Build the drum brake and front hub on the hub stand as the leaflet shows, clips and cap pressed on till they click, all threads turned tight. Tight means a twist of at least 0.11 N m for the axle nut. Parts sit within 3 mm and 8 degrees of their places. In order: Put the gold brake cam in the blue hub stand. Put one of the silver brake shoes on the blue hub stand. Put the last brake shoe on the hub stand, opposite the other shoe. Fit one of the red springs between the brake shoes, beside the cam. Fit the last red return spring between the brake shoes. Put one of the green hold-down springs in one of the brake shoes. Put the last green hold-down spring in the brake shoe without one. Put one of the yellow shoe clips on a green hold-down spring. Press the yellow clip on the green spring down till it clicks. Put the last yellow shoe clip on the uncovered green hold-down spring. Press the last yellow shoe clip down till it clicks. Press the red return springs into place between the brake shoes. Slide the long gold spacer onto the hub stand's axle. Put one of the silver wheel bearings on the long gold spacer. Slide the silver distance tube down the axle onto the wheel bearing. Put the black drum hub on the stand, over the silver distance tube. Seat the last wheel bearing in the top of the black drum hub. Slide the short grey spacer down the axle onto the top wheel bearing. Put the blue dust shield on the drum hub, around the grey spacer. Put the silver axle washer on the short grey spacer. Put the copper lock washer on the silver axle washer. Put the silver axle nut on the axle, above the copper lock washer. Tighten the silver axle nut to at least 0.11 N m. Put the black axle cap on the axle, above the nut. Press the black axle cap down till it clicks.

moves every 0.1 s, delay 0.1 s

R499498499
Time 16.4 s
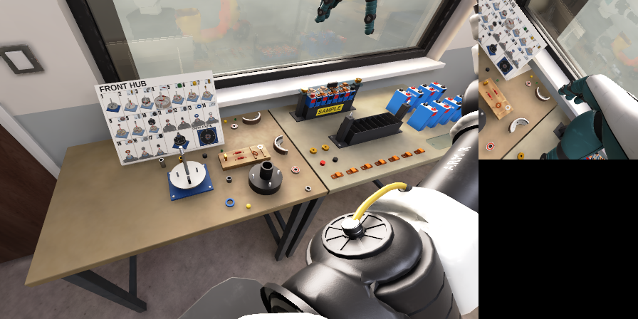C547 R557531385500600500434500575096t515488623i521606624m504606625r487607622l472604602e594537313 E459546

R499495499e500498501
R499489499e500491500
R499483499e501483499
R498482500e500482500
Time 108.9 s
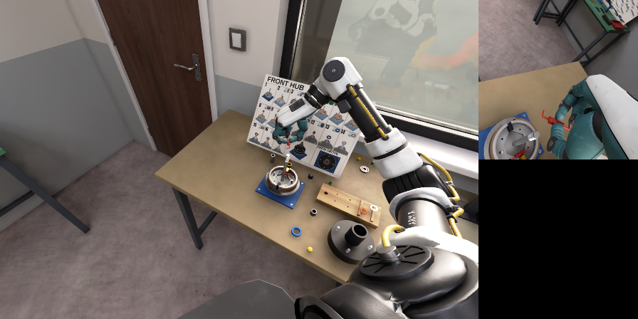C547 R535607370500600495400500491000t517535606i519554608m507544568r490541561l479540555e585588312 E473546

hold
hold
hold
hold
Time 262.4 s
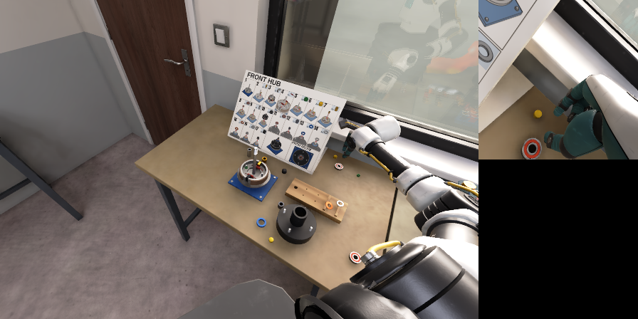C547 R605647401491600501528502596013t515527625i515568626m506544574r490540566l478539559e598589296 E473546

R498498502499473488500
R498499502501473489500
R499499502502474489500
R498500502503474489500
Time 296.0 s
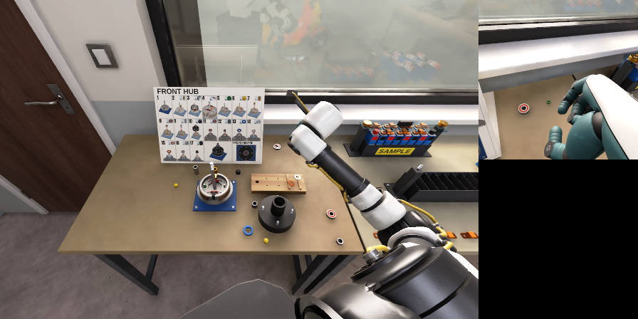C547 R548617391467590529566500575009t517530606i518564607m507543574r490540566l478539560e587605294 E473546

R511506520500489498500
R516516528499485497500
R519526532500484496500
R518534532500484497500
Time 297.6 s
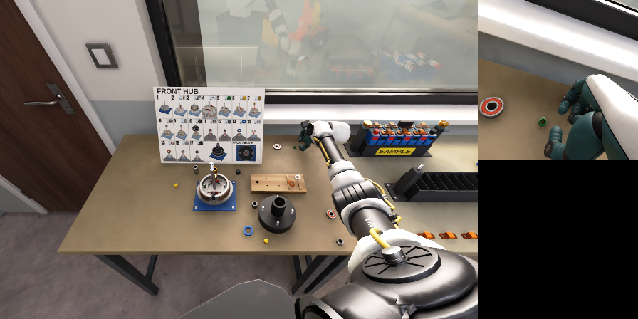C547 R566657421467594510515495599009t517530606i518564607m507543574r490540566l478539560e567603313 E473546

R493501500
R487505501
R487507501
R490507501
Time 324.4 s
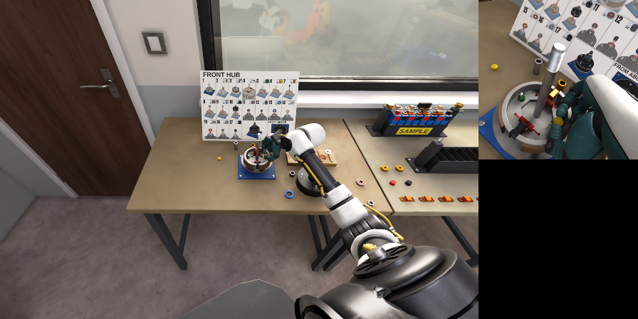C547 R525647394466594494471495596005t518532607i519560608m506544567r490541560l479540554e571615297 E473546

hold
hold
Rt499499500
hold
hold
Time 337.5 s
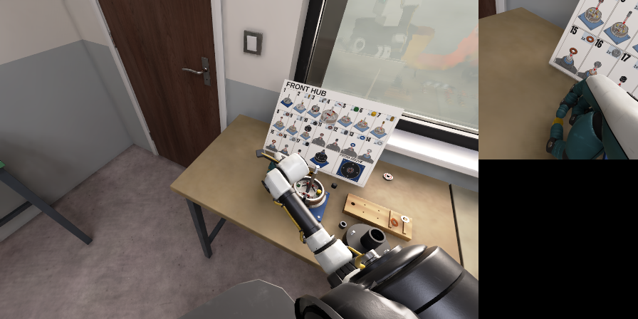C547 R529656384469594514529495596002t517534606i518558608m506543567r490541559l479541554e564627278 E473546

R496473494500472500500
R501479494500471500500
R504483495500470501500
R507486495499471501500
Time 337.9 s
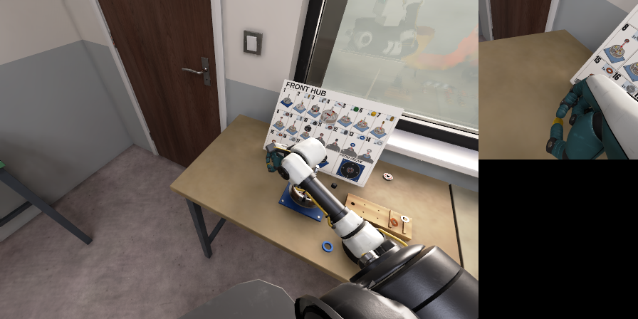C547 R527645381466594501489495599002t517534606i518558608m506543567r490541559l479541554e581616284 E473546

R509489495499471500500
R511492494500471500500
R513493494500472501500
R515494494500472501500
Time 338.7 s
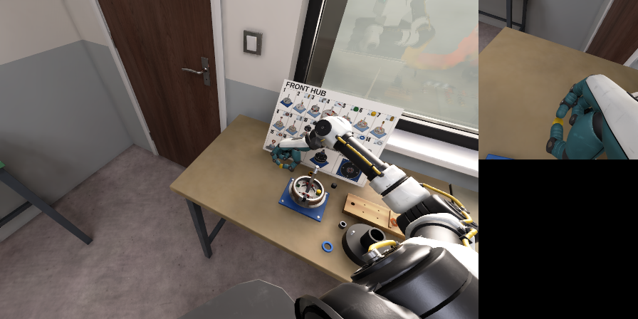C547 R537640374477594475419496559002t517534606i518558608m506543567r490541559l479541554e593595298 E473546

R517502483500471501500
R518503480500471500500
R519504477499472499500
R517504477499476499500
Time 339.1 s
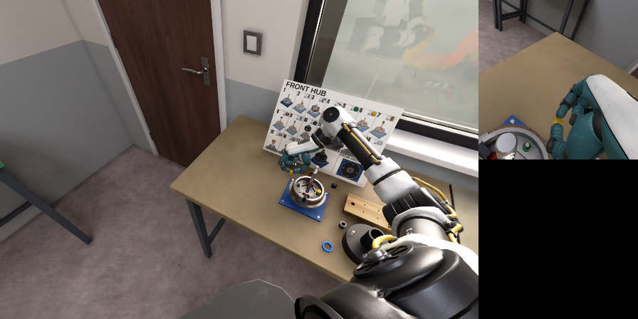C547 R546642366489594468401494516002t517534606i518558608m506543567r490541559l479541554e588597303 E473546

R513503479500481499500
R507501486500489499500
hold
R500498498500499500500
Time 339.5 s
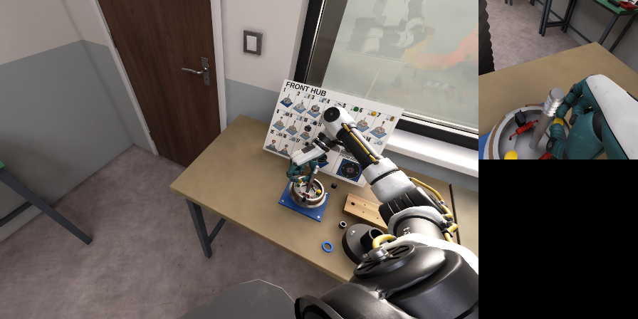C547 R551644360497594466400495494002t517534606i518558608m506543567r490541559l479541554e588597303 E473546

hold
hold
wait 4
R499498498
hold
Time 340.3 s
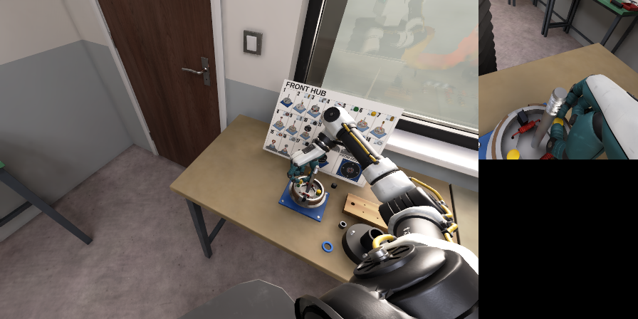C547 R552643360498594466400495493002t517534606i518558608m506543567r490541559l479541554e588597303 E473546

hold
R500499499i501496498
R499500499500500498500
R498501500501500495500
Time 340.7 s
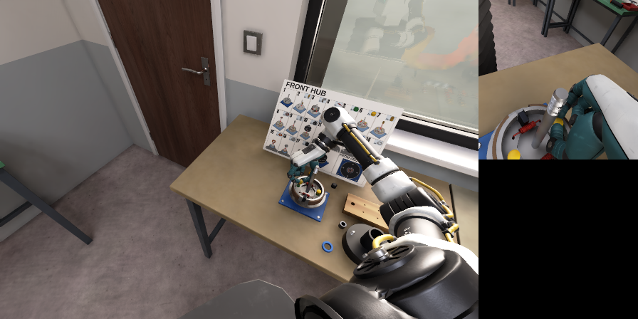C547 R552644359498594466400495493002t517534606i518558608m506543567r490541559l479541554e588597302 E473546

R497501500501500495500
hold
hold
R499500499
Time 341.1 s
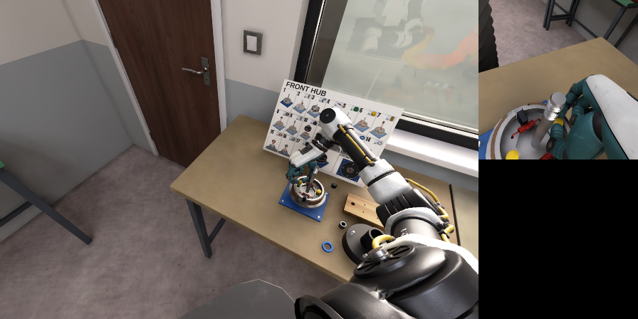C547 R551644360503594466400500493002t517534606i519558608m506543567r490541559l479541554e587598303 E473546

hold
R498501499
R499501499
R499502499
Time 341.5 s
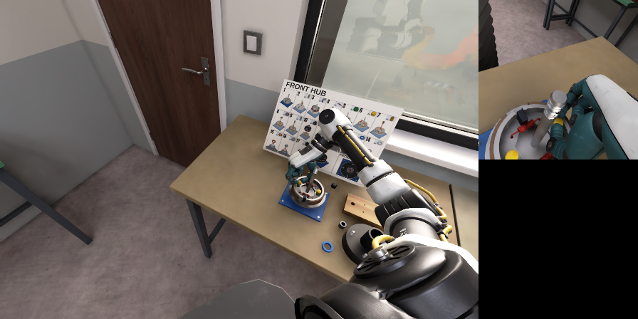C547 R551645360502594466400500493002t517534606i519558608m506543567r490541559l479541554e586598303 E473546

R500501499
hold
Rt501502500
hold
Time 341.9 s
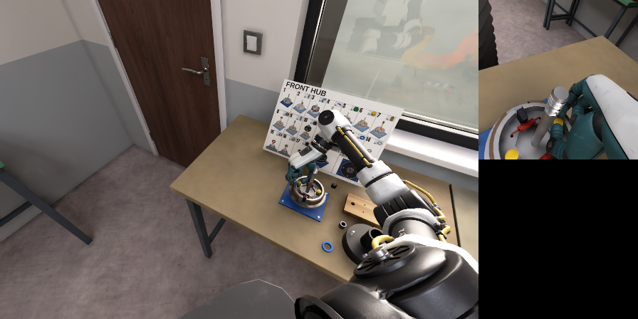C547 R551646360502594466400500493002t517534606i519558608m506543567r490541559l479541554e586599303 E473546

hold
Rt500501499i500498499
Rt500500499i500501500
Rt500498500i500503500
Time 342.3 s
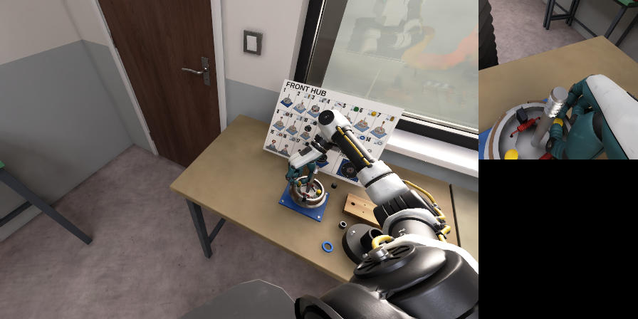C547 R551646360503594466400500493002t518533607i519557608m506543567r490541559l479541554e586599302 E473546

Rt500496500i500504500
Rt499497500i499505500m500500502r500500501l500500501
Rm500500504r500499503l500500502
Rm500500505r500498503
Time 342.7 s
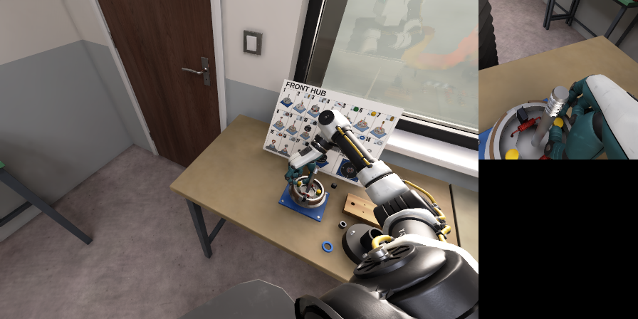C547 R551646360502594466400500493008t517530606i518563608m506543569r490541561l478541555e586599303 E473546

Rt500501500m500500504r500498503
Rr500500502l500500502
Rm500500502r500500502
Rr500500502
Rr500500502l500499501
hold
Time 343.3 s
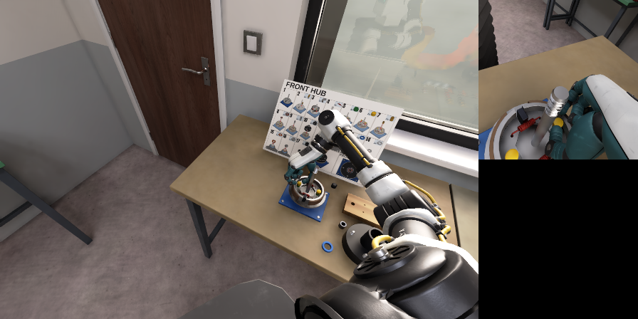C547 R551646360502594466400500493007t517531606i518564608m506543574r490540566l478540558e586599303 E473546

R499497499r500501501l501499502
R499494498l501500501
R499493498t500505500i500495500l500499501
hold
Ri501495500
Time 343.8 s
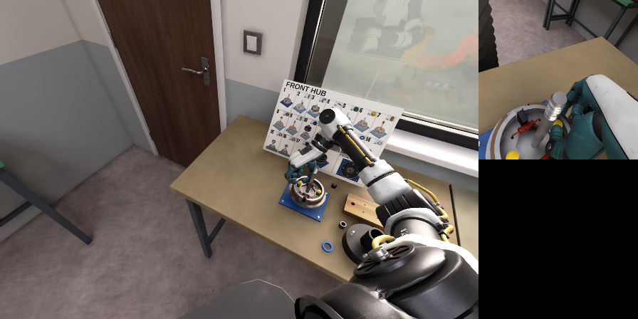C547 R551645360503594466400500493004t517533606i518561608m506543574r490540566l479539560e587598302 E473546

R500498499i501495500
Ri501495500
Rt500496500i500495500
Rt500498500i500499500
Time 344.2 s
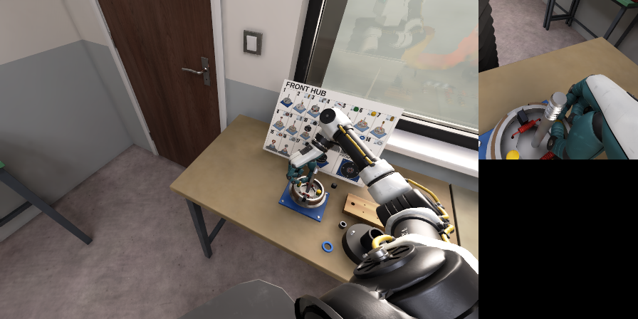C547 R551645359502594466400500493000t517536606i519555608m506543574r490540566l478539560e587598302 E473546

Rt500502499i500497498r500500499l501500499
Rt500504500i500497499r499500500l501500500
Rt500505500
R499500499t500504500
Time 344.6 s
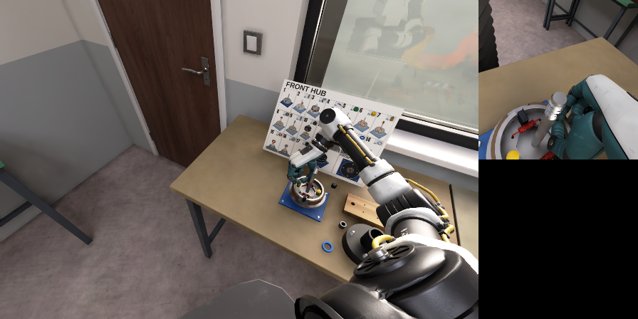C547 R551645360502594466400500493000t517537606i519552607m506543574r490540566l479539559e587598302 E473546

R499503499t500504500i500499500
R499504499t500504500r501500500
R499504499t500500499i500498499
R499506499t501502499i501496498m500500499r500500498l500501498
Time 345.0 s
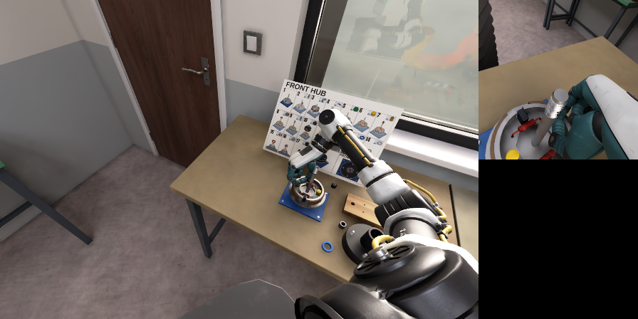C547 R551646360503594467400500493000t518541606i519552608m506543574r490540566l479539560e586599303 E473546

R499507499t501505498i501494497m500500497r500500497l501500497
R500508499m500500497r500500497l501500497
R500509499m500500497r500500497l501500497
R499510499m500500497r500500497
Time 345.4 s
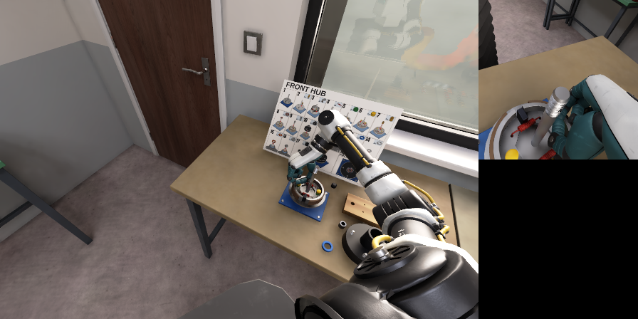C547 R551646360502594467400500493000t518540605i519551606m506543571r490540563l479539557e586599303 E473546

Rm500500497r500500497l500500498
Rt500505499m500500497r500500497l500500498
hold
Rm500500497r500501497l500501498
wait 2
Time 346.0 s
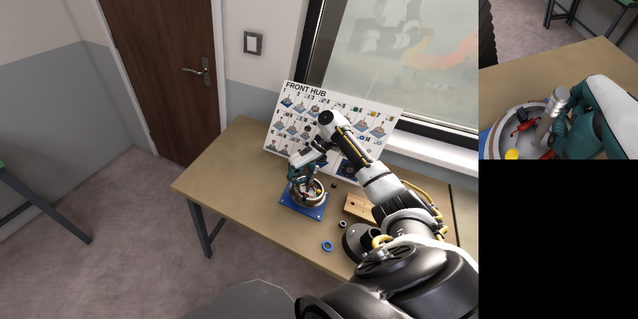C547 R551646361503594467400500492000t519540604i520551605m507543566r491541558l479540553e586599304 E473546

R499501498t500509497i501492497m500501499r499502499l500501499
R500493499500501500500t501514494i502488494
R503485503501506500500t501514493i502488493m500501499l500501499
R506478507503512500500t502515491i502487491m500501499r500501499
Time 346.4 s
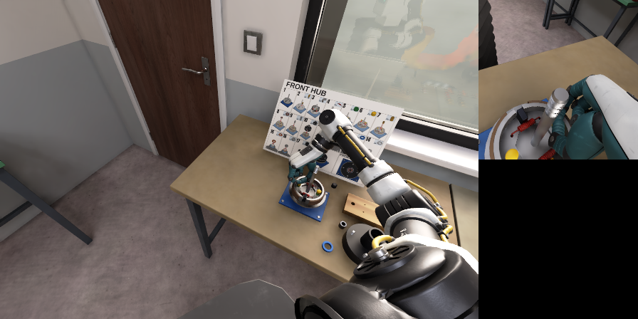C547 R552645360502594467400500494000t518541606i520550607m507544564r490542557l478541551e587598302 E473546

R507480508504515500500m500501499
R504488505502510500500
hold
hold
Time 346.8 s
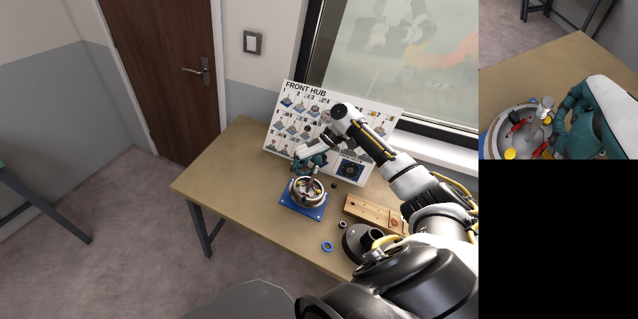C547 R554639363498596471400500510000t517541606i520550607m507545563r490543556l478541551e595590301 E473546

R499494500t503514492i503488492m500500499l500501499
R499490499t502509495i502492495m500501497r500501498l500501498
R499491499t501504497i501497498
Rt500500499i501500500m500500499
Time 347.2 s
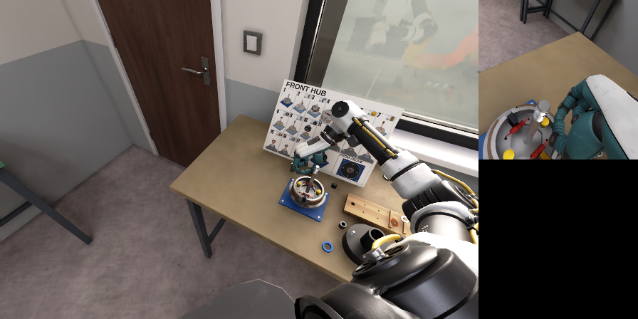C547 R554637363497595470400500510000t517540606i519550607m507546561r490544555l478542550e595589300 E473546

Rm500499503r500499502l501499502
Ri500500499m500498505r500498504l501498504
Ri500500499r500499502l501499502
Rt501497504i499504506m500499503r500499502l500499501
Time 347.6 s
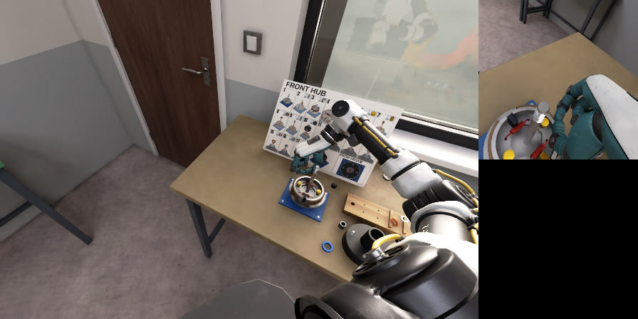C547 R554637363497595470400500510000t517539606i520551607m507544564r490542557l479541552e595589301 E473546

Rt500483515i496522517m500500504r500499502l500500501
Rt498464519i495542518m500500506r500500503
Rt497456512i497544508m500500506r500499503l501499505
Rt500466502m500500505r500497504l500499504
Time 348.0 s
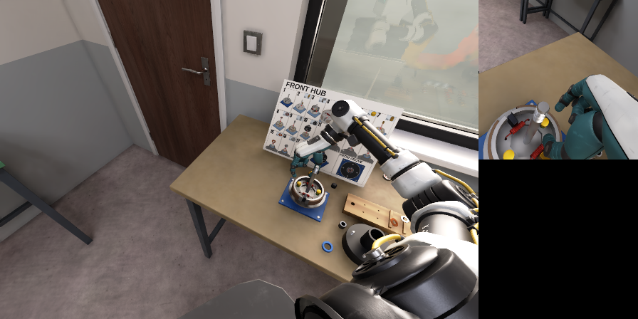C547 R554637363497595470400500510036t516514624i515585627m507544570r490542560l478541553e595589301 E473546

Rt499482498i500514497r500498504
Rt500493498l500500502
hold
Rr500501502l500500502
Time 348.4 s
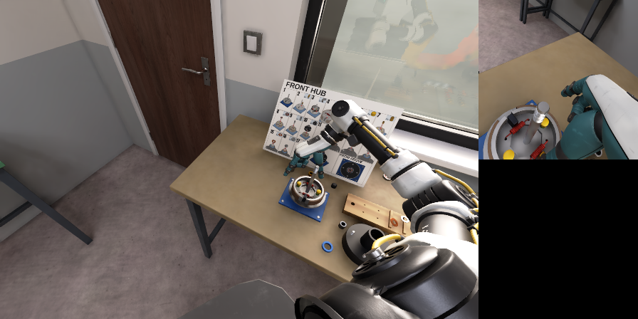C547 R554637363497595470400500510072t515488623i515606624m507544574r490539564l478540558e595589301 E473546

hold
R498494499500501500500t500516502i500484502l501499501
R495484501500503500500t500518502i500483502
R491473503501506500500t500515501i500485501
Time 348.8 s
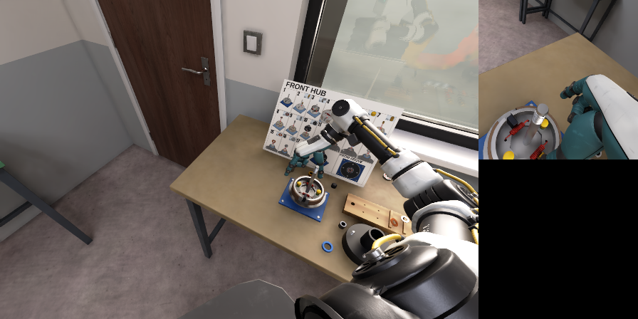C547 R553635363497595470401500511059t515496624i515596626m507544574r490540566l479539559e596588301 E473546

R486463505501509500500t500503500i500498500
R483457506501511499500t500512500i501488500m500500498r500500498l500501499
R481455508502512500500t500506500i500497500m499500500r499500500l500501500
R480457509502513500500t500515499i500488500m500500499r500500499l500500499
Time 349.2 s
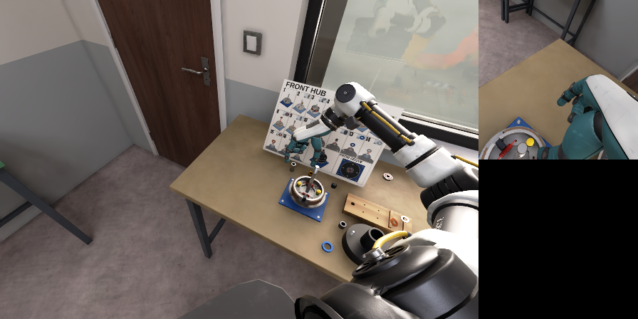C547 R546618367493596473403501526037t516511625i516582626m506544573r490540565l479539559e600577301 E473546

R478460509501515500500t499496500i499504500m500500502r500500501l500500501
R477467510501515500500
R479478509501514500500t500492500l500500501
R484489507501510500500
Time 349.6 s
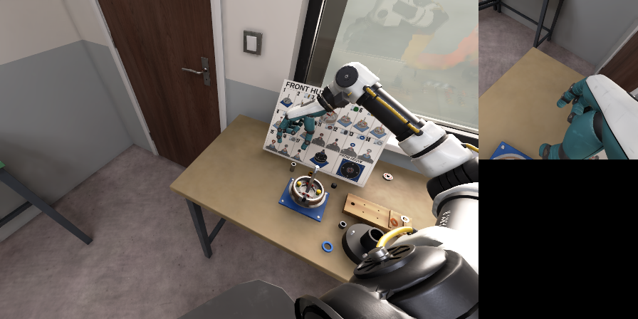C547 R539605371489596476410501543040t515509625i515585626m506544574r490540566l479539559e600575303 E473546

R491496503501505500500
R497498500
hold
hold
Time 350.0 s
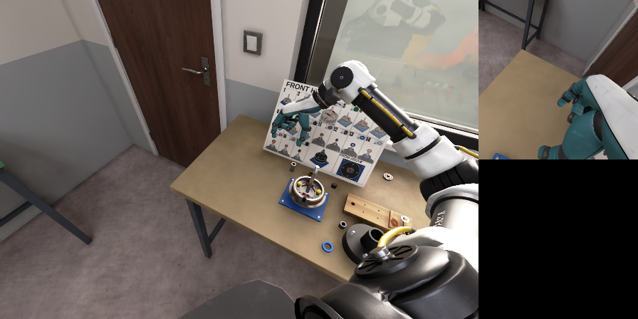C547 R536604372487597478413500550042t515508624i515586626m506544575r490540566l479539559e599577304 E473546

B499499500
B494497501
B486493501
B479488501
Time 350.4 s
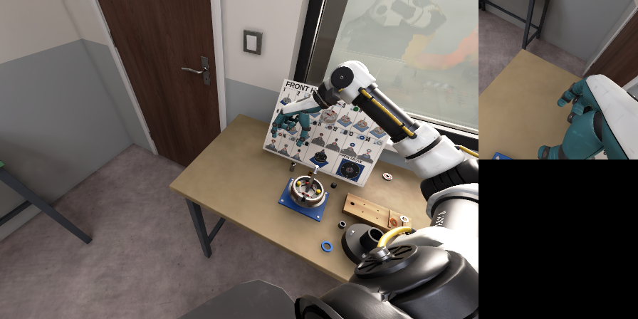C547 R536604372488597477413500549042t515508624i515586626m506544575r490540566l479539560e601577302 E473546

B472484502
B467482503
B463480503
B461479502
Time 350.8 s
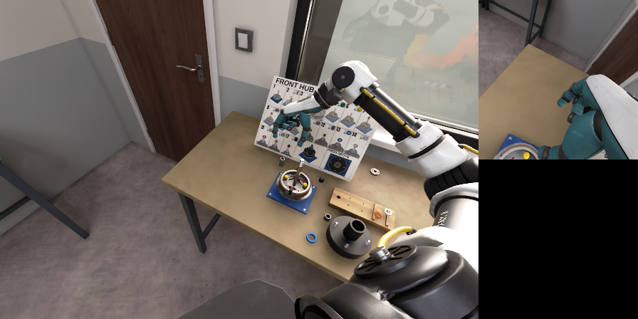C547 R536604372487597478413500549042t515508624i515586626m506544575r490540566l479539559e600576303 E473546

B460478503
B461478503
B462479503
B466481502
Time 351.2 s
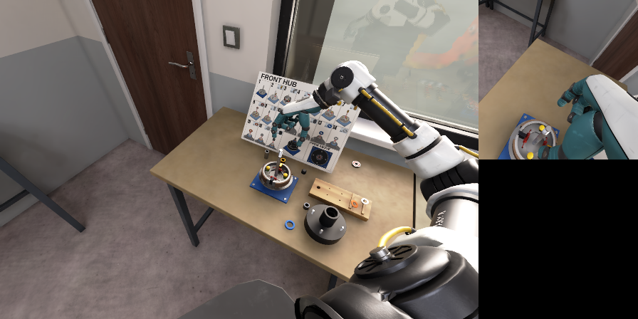C547 R536604372487597478413500549042t515508624i515586626m506544575r490540566l479539560e597577305 E473546

B471484502
B477487501
B484491501
B492496501
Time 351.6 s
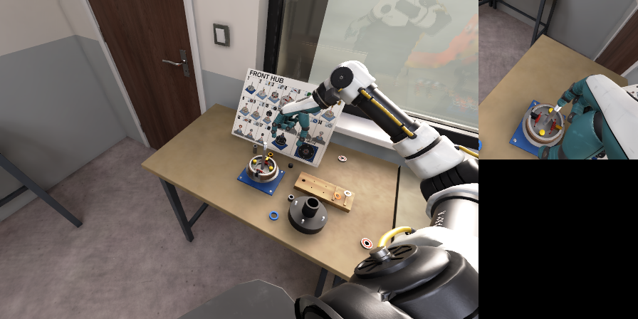C547 R535604372487597478413500549042t515508624i515586626m506544575r490540566l479539560e597577305 E473546

hold
hold
hold
hold
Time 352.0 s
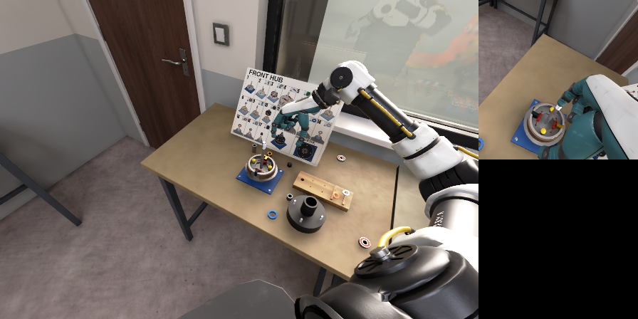C547 R535604372487597478413500549042t515508624i515586626m506544575r490540566l479539560e599577304 E473546

hold
hold
hold
hold
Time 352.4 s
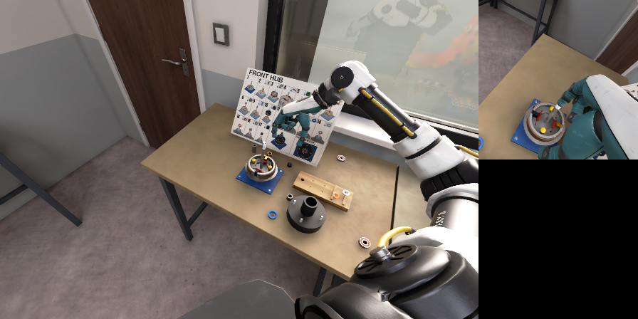C547 R536604372487597478413500549042t515508624i515586626m506544575r490540566l479539560e599577304 E473546

R497499499
R491503498504502498500
R484509496507506495500
R479521492508511494500
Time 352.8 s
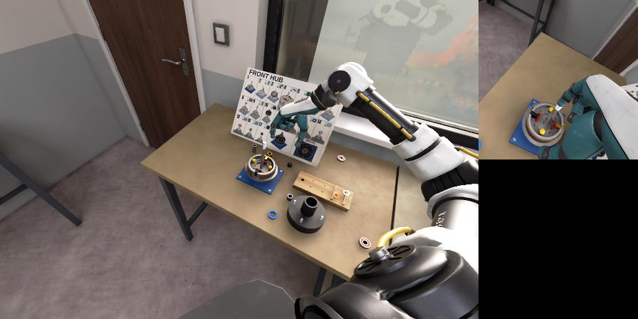C547 R533606372490598483415501553042t515508624i515586626m506544575r490540566l479539560e600577302 E473546

R477532489507516495500
R481541489505519496500
R486544491504521497500
R491545495504522497500
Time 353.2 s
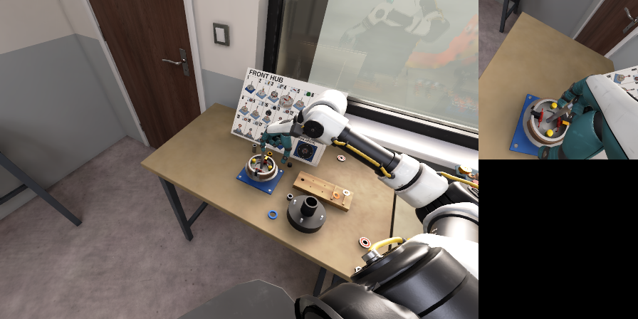C547 R526623368493599492432501573042t515508624i515586626m506544575r490540566l479539560e597593295 E473546

R494543497503521497500
R497535498502516497500
R499525499501511497500
R500513500501506498500
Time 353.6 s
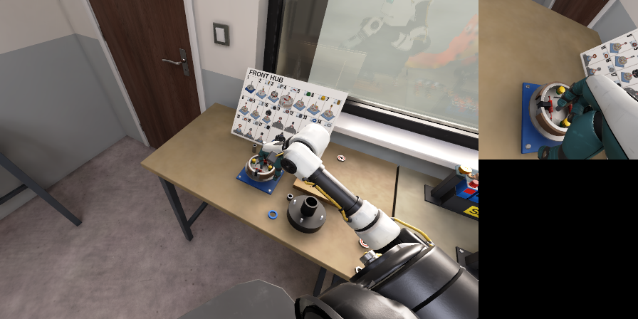C547 R525638368495600497451500587042t515508624i515586626m506544575r490540566l479539560e583615285 E473546

R499504500
hold
hold
hold
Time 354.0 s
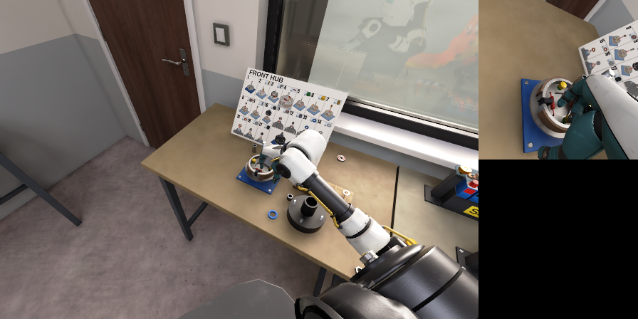C547 R525639368495600498453500588042t515508624i515586626m506544575r490540566l479539560e581616284 E473546

hold
R499499500
R499499501
hold
R498498500
hold
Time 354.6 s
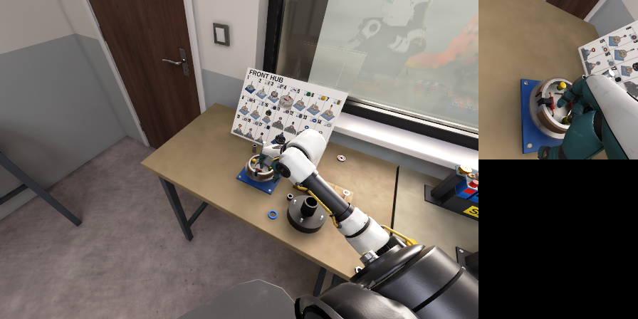C547 R525639368495600498453500588042t515508624i515586626m506544575r490540566l479539560e580617285 E473546

hold
R500505500
R500511500
R499510499
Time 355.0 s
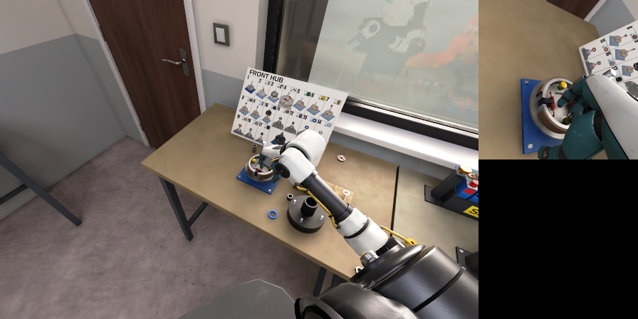C547 R525641368496600498453500588042t515508624i515586626m506544575r490540566l479539560e580617285 E473546

R499506500
R499503500
R499503499
R499501499
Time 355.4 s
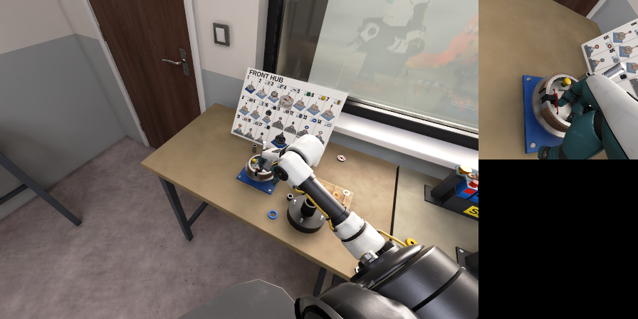C547 R525644369495600498453500588042t515508624i515586626m506544575r490540566l479539560e578619283 E473546

R500500500
hold
R500500501
Ri501500499
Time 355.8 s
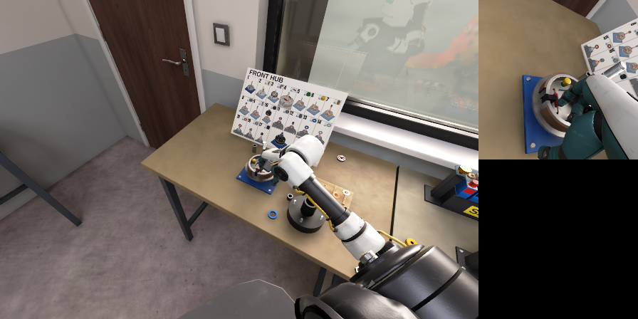C547 R525644369495600498453500588042t515508624i515586626m506544575r490540566l479539560e578619283 E473546

hold
hold
hold
hold
